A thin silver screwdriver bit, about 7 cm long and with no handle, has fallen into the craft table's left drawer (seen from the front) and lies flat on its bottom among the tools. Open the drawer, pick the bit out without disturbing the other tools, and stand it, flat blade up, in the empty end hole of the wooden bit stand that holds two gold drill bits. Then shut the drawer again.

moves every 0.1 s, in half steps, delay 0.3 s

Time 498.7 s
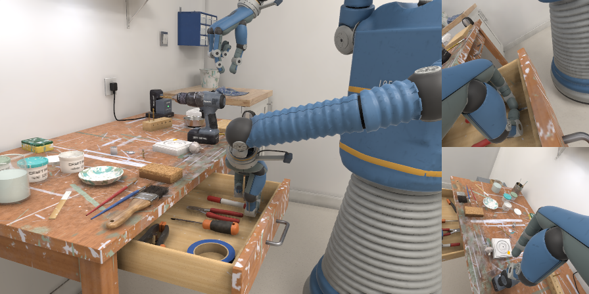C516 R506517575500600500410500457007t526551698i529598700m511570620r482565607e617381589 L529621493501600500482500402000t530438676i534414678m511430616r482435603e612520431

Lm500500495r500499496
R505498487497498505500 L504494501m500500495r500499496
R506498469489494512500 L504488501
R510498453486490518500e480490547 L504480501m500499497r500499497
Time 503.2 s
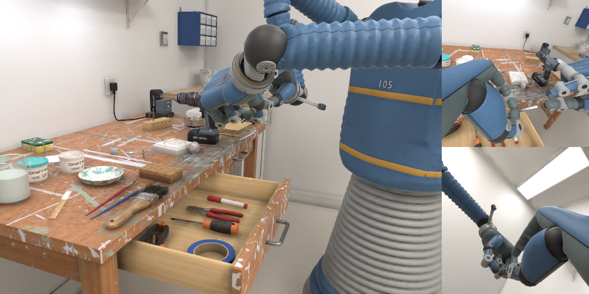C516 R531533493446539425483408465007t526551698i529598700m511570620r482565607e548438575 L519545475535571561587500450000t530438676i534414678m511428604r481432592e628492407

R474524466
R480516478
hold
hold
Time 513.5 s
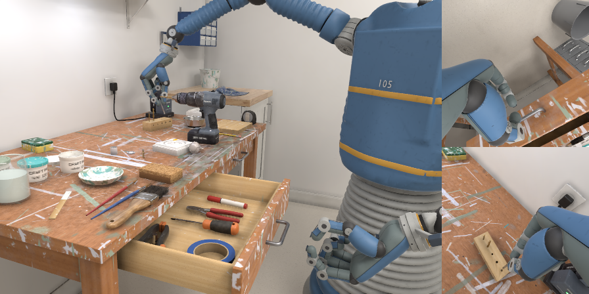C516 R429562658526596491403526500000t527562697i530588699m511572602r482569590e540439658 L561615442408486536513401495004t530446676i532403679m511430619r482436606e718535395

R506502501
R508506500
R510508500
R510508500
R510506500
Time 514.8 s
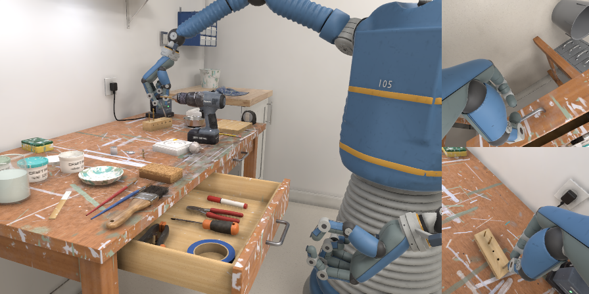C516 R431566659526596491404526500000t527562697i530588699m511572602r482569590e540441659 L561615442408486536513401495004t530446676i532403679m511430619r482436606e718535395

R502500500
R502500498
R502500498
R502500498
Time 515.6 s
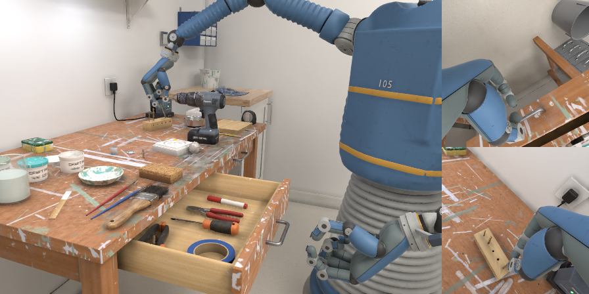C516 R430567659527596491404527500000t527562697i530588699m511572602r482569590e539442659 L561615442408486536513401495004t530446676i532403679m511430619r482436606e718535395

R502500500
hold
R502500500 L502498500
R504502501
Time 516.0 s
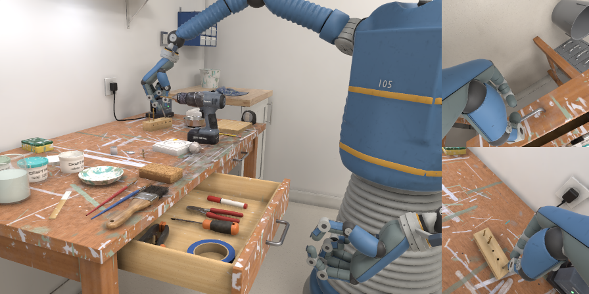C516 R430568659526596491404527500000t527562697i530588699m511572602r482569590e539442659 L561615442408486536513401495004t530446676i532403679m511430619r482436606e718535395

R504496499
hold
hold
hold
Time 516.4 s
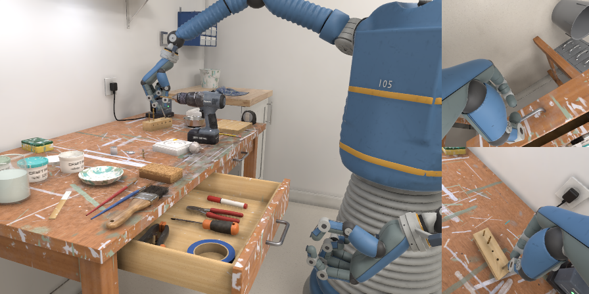C516 R430568659526596491404527500000t527562697i530588699m511572602r482569590e539443659 L561615442408486536513401495004t530446676i532403679m511430619r482436606e717535396

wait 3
R506494499502500502500
R509494498503500507500
R511494496502500509500
R511494496504500511500 L504498499
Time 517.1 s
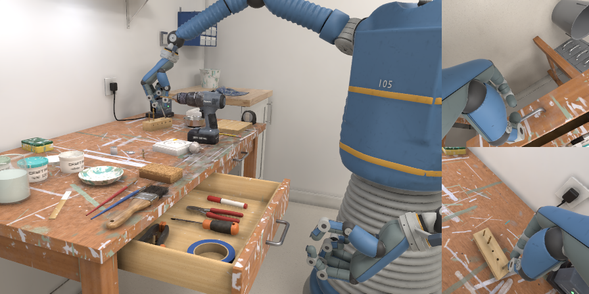C516 R430568659526596491404526500000t527562697i530588699m511572602r482569590e539442659 L561615442408486536513401495004t530446676i532403679m511430619r482436606e717535396

R511494496504500511500
R511494498504500511500
R511496498502500511500
R511496498502500511500
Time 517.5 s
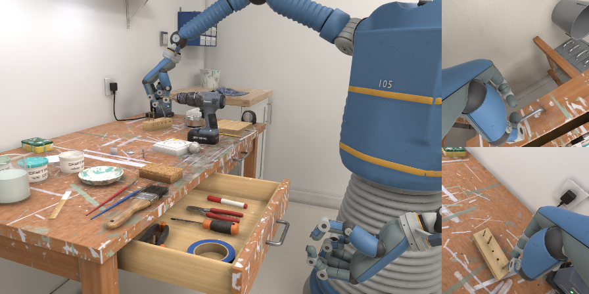C516 R431568659521598493402521500000t527562697i530588699m511572602r482569590e541438659 L561615442408486536513401495004t530446676i532403679m511430619r482436606e718535396

R511496498504500511500
R511496496504500511500
R511496496504500509500
R513496497504500509500
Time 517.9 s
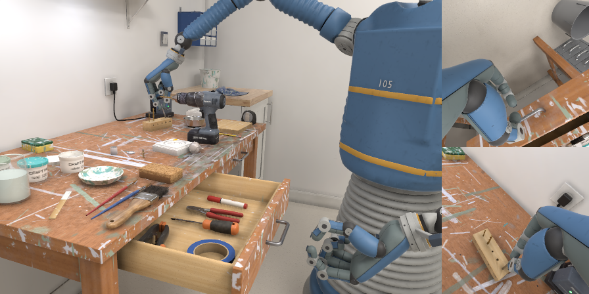C516 R432567659515599495401515501000t527562697i530588699m511572602r482569590e543434660 L561615442408486536513401495004t530446676i532403679m511430619r482436606e718535396

R513496497504500509500
R513496497502500511500
R511496496502498511500
R511496496504498511500
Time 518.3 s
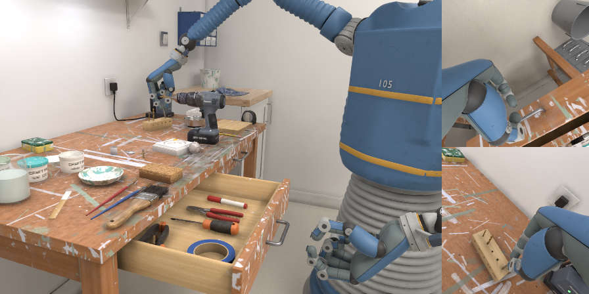C516 R433567658509600497400509501000t527562697i530588699m511572602r482569590e545431660 L561615442408486536513401495004t530446676i532403679m511430619r482436606e718535396

R511496496504500511500
R511496496504500511500
R511496496504500511500
R511494498502500511500
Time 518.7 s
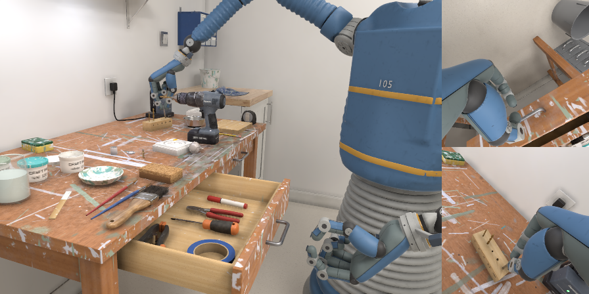C516 R434567658503600498400503501000t527562697i530588700m511572602r482569590e547428660 L561615442408486536513401495004t530446676i532403679m511430619r482436606e718535396

R513496497502500509500
R513496497502500509500
R511496496503500507500
hold
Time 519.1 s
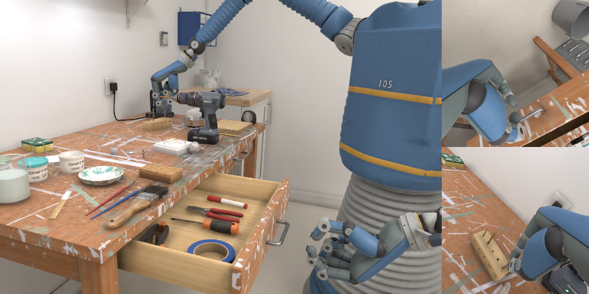C516 R435567658497600500400497501000t527562697i530588700m511572602r482569590e548426660 L561615442408486536513401495004t530446676i532403679m511430619r482436606e718535396

R506496499
Rt501510497i501490497
hold
hold
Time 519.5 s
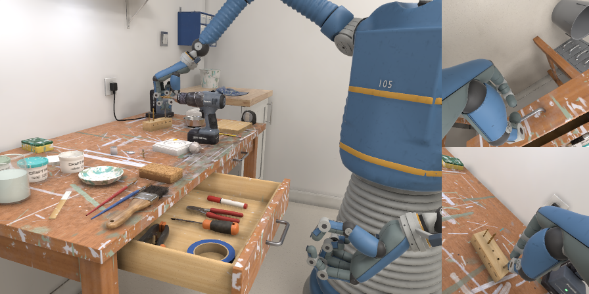C516 R436567657493600501400493501000t527562697i530588700m511572602r482569590e549425660 L561615442408486536513401495004t530446676i532403679m511430619r482436606e718535395

hold
R502498498
R502502498
R502508498
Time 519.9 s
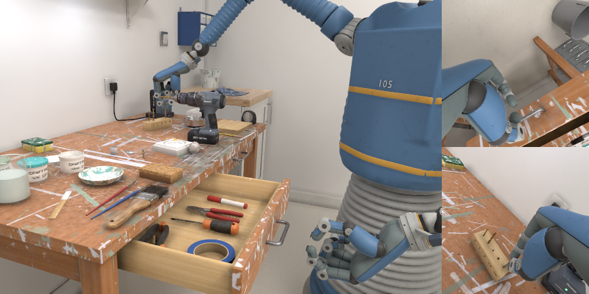C516 R436568657494600501400494501000t527562697i530588700m511572601r482569590e549425660 L561615442408486536513401495004t530446676i532403679m511430619r482436606e718535395

R502510498
R502510498
R502510498
R504512499
R504514499
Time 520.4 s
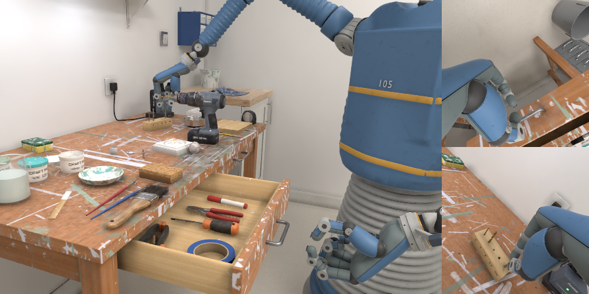C516 R436569657494600501400494501000t527562697i530588700m511572601r482569590e548426660 L561615442408486536513401495004t530446676i532403679m511430619r482436606e718535395

R502514500
R502512500
R502512500
R502510500
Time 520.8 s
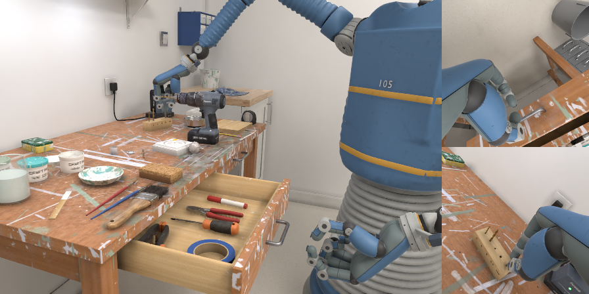C516 R436572657494600501400494501000t527562697i530588700m511572601r482569590e547427660 L561615442408486536513401495004t530446676i532403679m511430619r482436606e718535395

R502510500
R502510500
R502508498
R502508498
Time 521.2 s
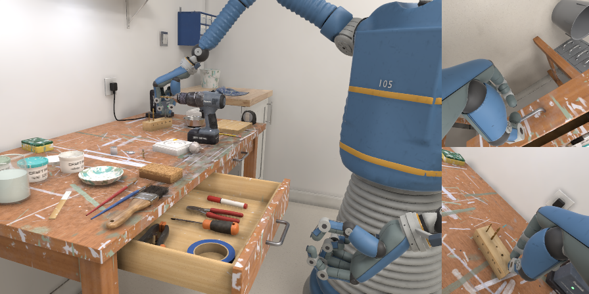C516 R436574657494600501400494501000t527562697i530587700m511572601r482569590e546429660 L561615442408486536513401495004t530446676i532403679m511430619r482436606e718535395

hold
hold
R502496500
hold
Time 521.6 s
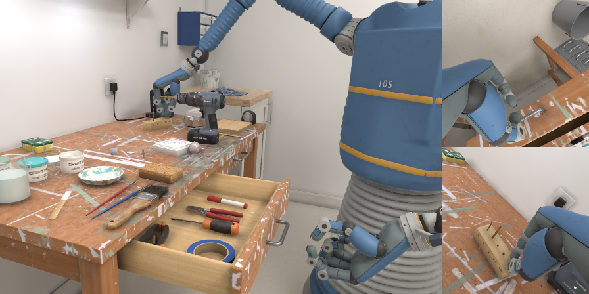C516 R436575657494600501400494501000t527562697i530587700m511572601r482569590e546430660 L561615442408486536513401495004t530446676i532403679m511430619r482436606e717535395

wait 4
Rt501507498i501493498 Lt500495500i500505500
Rt500502499i500498499
R504498499t500499500i500501500 Lt500495500i500505500
Rt500498500i500502500 Lt500496500i501505500
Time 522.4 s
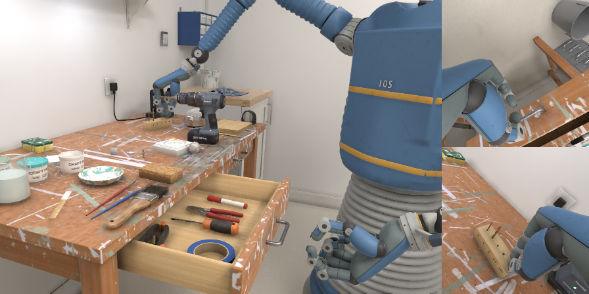C516 R435575657494600501400494501000t527562697i530587700m511572601r482569590e546430660 L561615442408486536513401495002t530445676i532405679m511430619r482436606e718535395

Rt500497500i499504500 Li501505500
Rt500496500i499505500m500500501r500500501 Lt500496500i501505500
Rt500491500i499509500m500500503r500498507 Lt500496500i500504500
Rt500490500m500498511r500498508 Lt500500499i500501499
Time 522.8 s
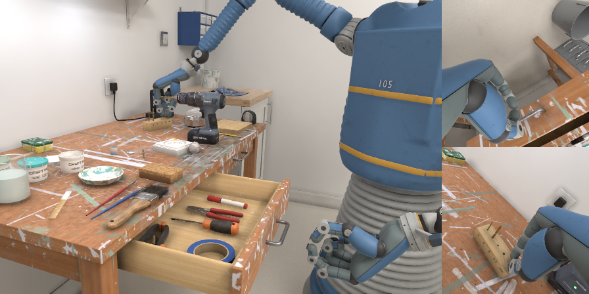C516 R436576657494600501400494501000t526559697i530590700m511572602r482569590e546430660 L561615442408486536513401495000t530439677i533412679m511430619r482436606e718535395

Rt500491500m500499507r500498508 Lt500498498i500503498m500500499r500499499
Rt500495501m499499511r500499508 Lm500501495r500500496
R502486500t500501501m499500508r500498508 L500498500t500496499i500504499r500500495
R502456500t500503500m499500508 L487498505t500498500i500502500m500501495r500500495
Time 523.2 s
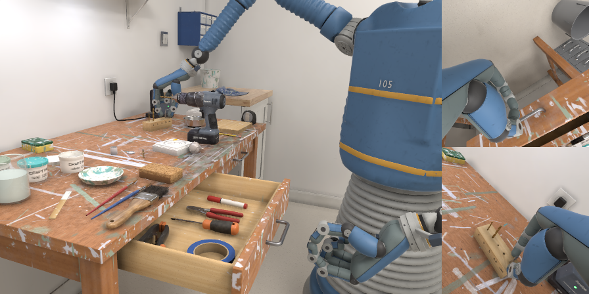C516 R436576657494600501400494501009t526549697i529598700m511570610r482567598e546430660 L561615442408486536513401495000t530438676i534414678m511430619r482436606e718535395

R502422500t500504500r500499503 L473498511m500500495r500499496
R502390498 L464496515t500498499r500499497
R502374498 L460496514m500499498r500499498
R504366499 L460498516
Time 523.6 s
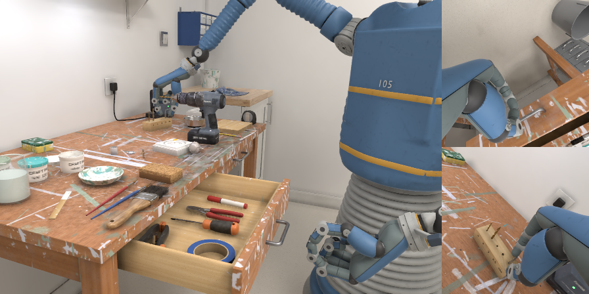C516 R436571657494600501400494501008t526550698i529599700m510570619r482565606e547427660 L559615443408486536513401495000t529437676i533415679m511431612r482435600e716536395

R502370498 L462498515
R502404500 L473498511
hold
R504476501
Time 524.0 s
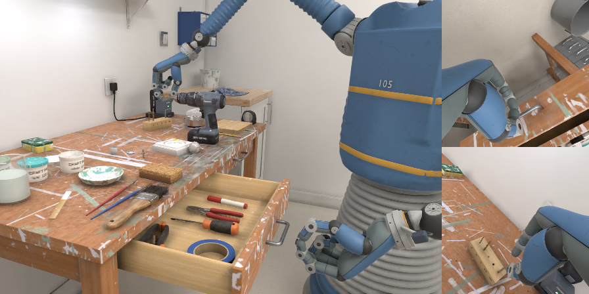C516 R436550657493600501400493501007t526551698i529599700m510570620r482565606e555415658 L552615445408485536514401495000t529437676i533415679m511430610r482434598e709537395

Lt500499499i500501499
hold
hold
hold
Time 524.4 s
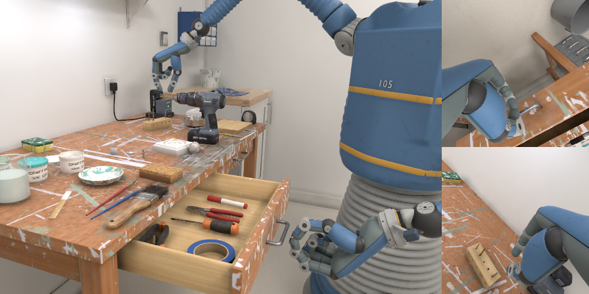C516 R436546657494600501400494501007t526551698i529599700m510570620r482565606e558412657 L550615446408486536513401495000t529437676i533415679m511430610r482434598e707537395

hold
hold
R501496496
hold
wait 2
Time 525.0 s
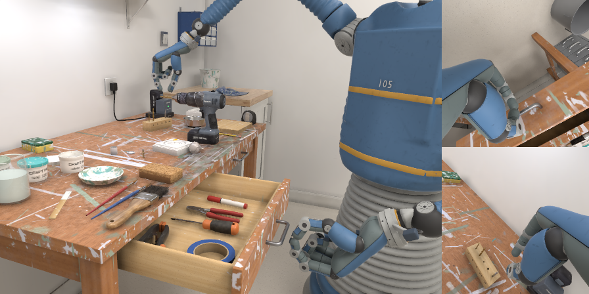C516 R436545657494600501400494501007t526551698i529599700m510570620r482565606e558412657 L550615446408486536513401495000t529437676i534415678m511430610r482434598e707537395

hold
L489498504
L476498509
L462498515
L455498519
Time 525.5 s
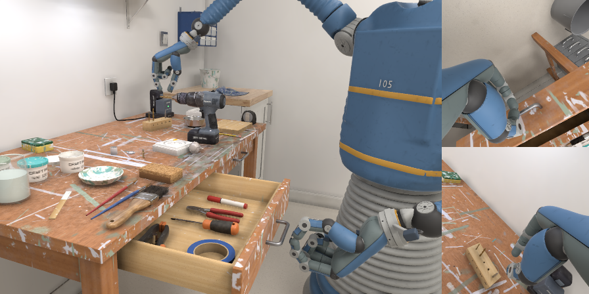C516 R435545657494600501400494501007t526551698i529599700m510570620r482565606e558412657 L550615446408486536513401495000t529437676i534415678m511430610r482434598e707537395

L435498528
L409496535t500497499i500502499
L387496544i501503499m500500497r500499498
L376498548m500500496r500499497
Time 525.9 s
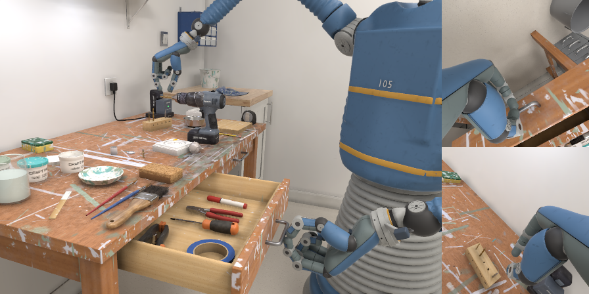C516 R435545657494600501400494501007t526551698i529599700m510570620r482565606e557412656 L545615448408485535514401495000t529437675i534415678m511430610r482434598e700539395

L376496550m500500496r500499496
L376496550t500496500m500499497r500499497
L376496550
L376496550
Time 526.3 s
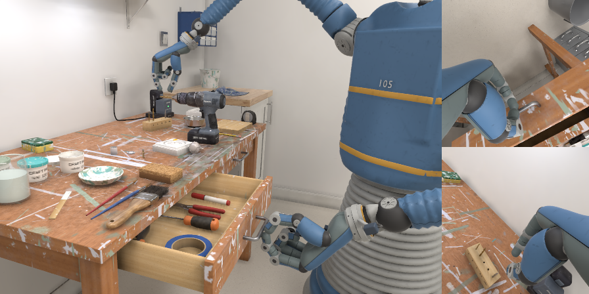C516 R435546657494600502400494501007t526551698i529599700m510570620r482565606e557412656 L528615454408485536514401495000t529437675i534416678m511430607r481433595e682542399

L376494550m500500499
L377494551t500497499
L388494547
L404494542
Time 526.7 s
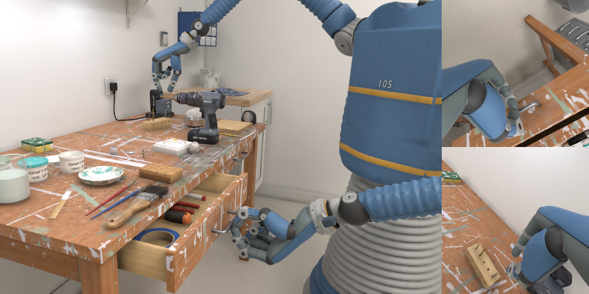C516 R435545657494600502400494501007t526551698i529599700m510570620r482565606e558412656 L509615462408484536515401495000t530437675i534415678m511429605r481432593e663543405

L422494533r500500499
L435492528
L451494521t500499500i500502499m500500501r500500501
L464494517i500501499m500501503r500501503
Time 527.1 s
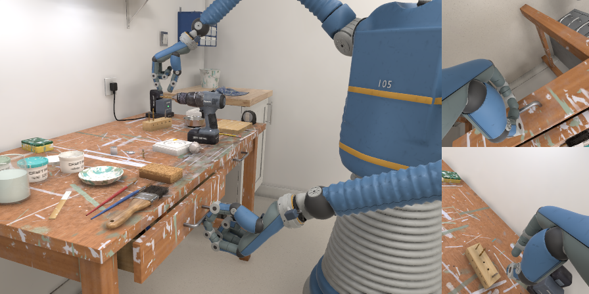C516 R435546657494600502400494501007t526551698i529599700m510570620r482565606e558412656 L490615469408485536515401495000t530436675i534415678m511429604r481432593e648543412

L477494512t500499500m500501504r500501504
Lt499500500m500501504r500501503
Lt500499500i500503499m500500501r500500501
Lm500499498r500500498
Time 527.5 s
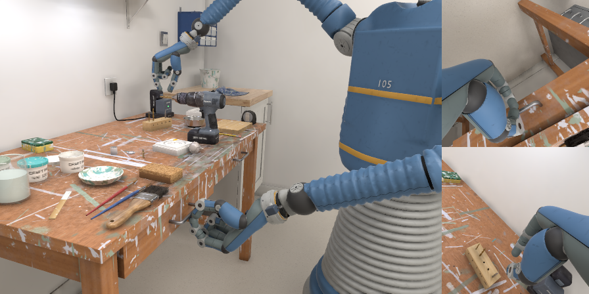C516 R435546657494600501400494501007t526551698i529599700m510570620r482565606e558412656 L484615471408485536514401495000t530436675i534415678m511429606r482433594e641541416

Li501502499m500499497r500499497
Li501502499m500499497
Lr500499498
Lt500500499
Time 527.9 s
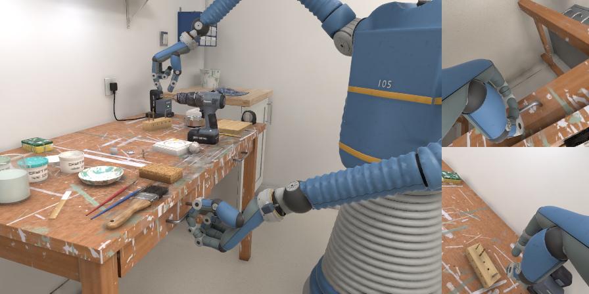C516 R436545657494600501400494501007t526551698i529599700m510570620r482565606e558412657 L483615472408486535513401495000t530436675i534415678m511429606r481433594e640541416

L497496504i500501499
Lt500501500i500500499
L496496501m500501502r500501502
Lt499499501i500501500m500501501r500501501
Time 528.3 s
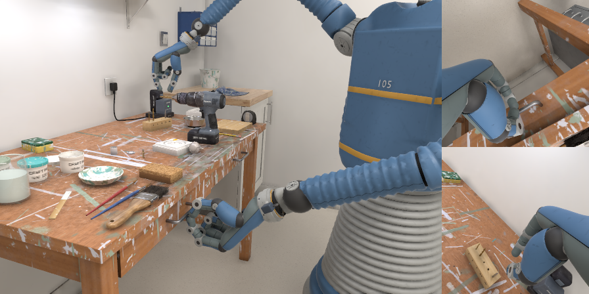C516 R435546657494600501400494501007t526551698i529599700m510570620r482565606e558412657 L483615472408486535513401495000t530437674i534415678m511428605r481432593e640540416

L496496501m499500500
Lr500499499
L497496504m500499499
L497496504m500500499
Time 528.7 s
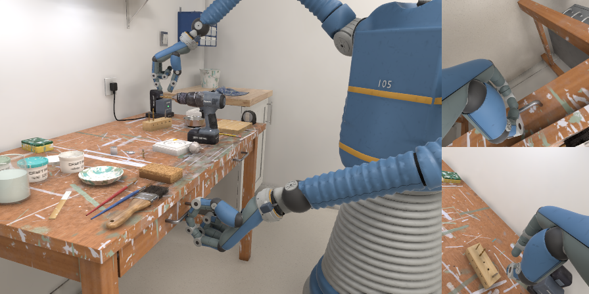C516 R435545657494600501400494501007t526551698i529599700m510570620r482565606e558412656 L482615472408486535513401495000t529436674i534414678m511429606r481433594e639540416

L497496504
L497496504m500500499
L497496504
L497496504
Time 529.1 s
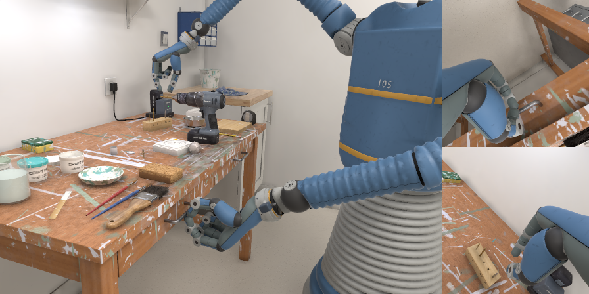C516 R435546657494600501400494501007t526551698i529599700m510570620r482565606e558412656 L481615472408486535513401495000t529436674i534414678m511429604r481432593e639540417

L497496504
L497496504
L497496504
L497496504
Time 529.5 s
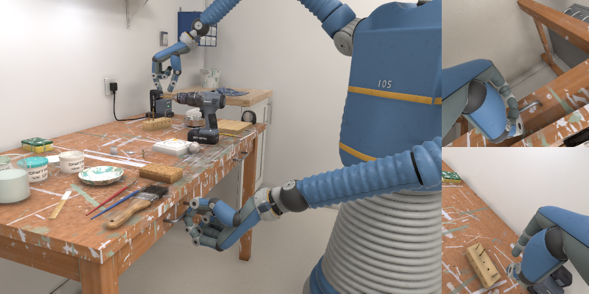C516 R435545657494600501400494501007t526551698i529599700m510570620r482565606e558412657 L481615473408486535513401495000t529436674i534414678m511429604r481432593e638540417

L497496504
L497496504
L497496504
L495496503
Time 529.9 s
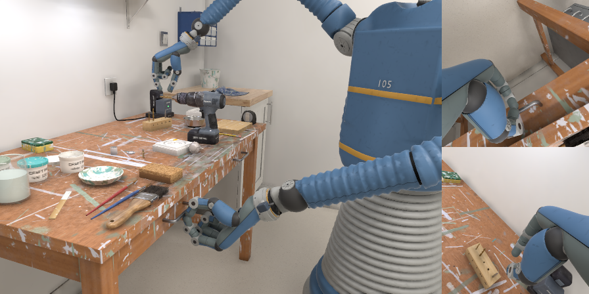C516 R435546657494600501400494501007t526551698i529599700m510570620r482565606e558412657 L480615473408486535513401495000t529436674i534414678m511429604r481432593e637540418

hold
L495496503
L495496505
L502496500
hold
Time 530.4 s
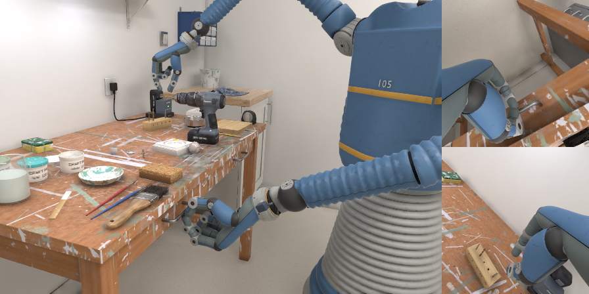C516 R436545657494600501400494501007t526551698i529599700m510570620r482565606e558412656 L480615473407486535513401495000t529436674i534414678m511429604r481432593e637540418

Lt500501500
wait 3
L508496500
L533496490t500501501i500499500m500500502r500501501
L562498478t500506501i499493500m500501508r500502506
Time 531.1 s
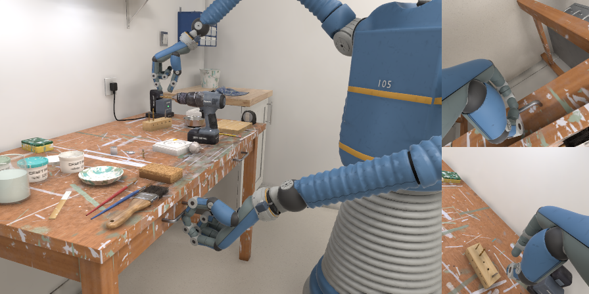C516 R435546657494600501400494501007t526551698i529599700m510570620r482565606e558412657 L480615473408486535513401495000t529437674i534414678m511429604r481432593e637540418

L586498466t500511502i498487501m500500510r500501509
L597498463t500511501i498487501r500501509
L602496461m500498505r500502508
L595496464m500500504
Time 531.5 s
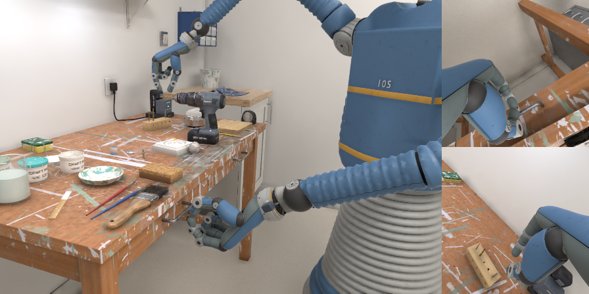C516 R435546657494600501400494501007t526551698i529599700m510570620r482565606e558412657 L487615471407487535512401496000t529443675i533407678m511429611r482434599e643540413

L571498474
L540494484t500499500m500501502
L518496493m500501502
hold
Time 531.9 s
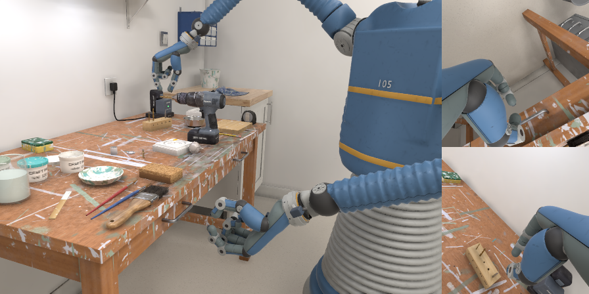C516 R436545657494600501400494501007t526551698i529599700m510570620r482565606e558412657 L501615465407487535512401496010t529450676i532399679m511429617r482436606e656540406

Lm500501502
hold
hold
hold
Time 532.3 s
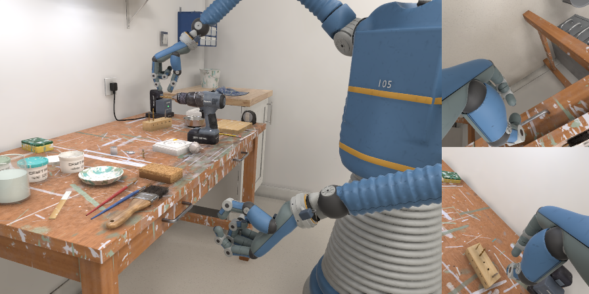C516 R435546657494600501400494501007t526551698i529599700m510570620r482565606e558412657 L503615464408486536513401495008t529449676i532399679m511430619r482436607e659541405

hold
hold
hold
hold
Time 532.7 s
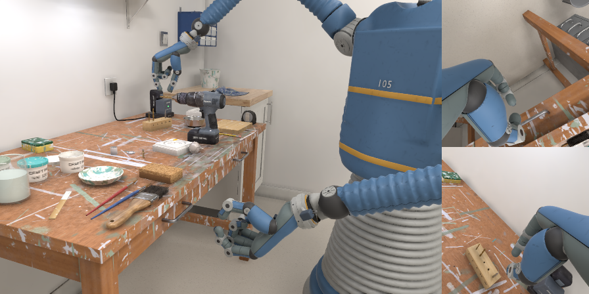C516 R435545657494600501400494501007t526551698i529599700m510570620r482565606e558412656 L503615464408486535513401495008t529449676i532399679m511430620r482436607e659541405

hold
hold
hold
hold
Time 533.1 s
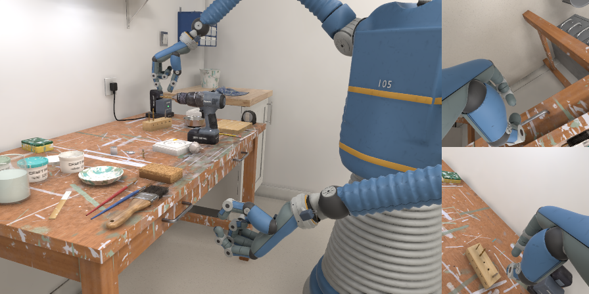C516 R435545657494600501400494501007t526551698i529599700m510570620r482565606e558412657 L503615464408486535513401495008t529449676i532399679m511430620r482436607e659541405

hold
hold
hold
hold
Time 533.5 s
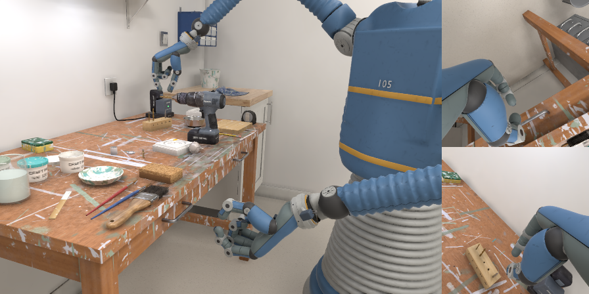C516 R435545657494600501400494501007t526551698i529599700m510570620r482565606e558412657 L503615464408486535513401495008t529449676i532399679m511430620r482436607e659541405

done
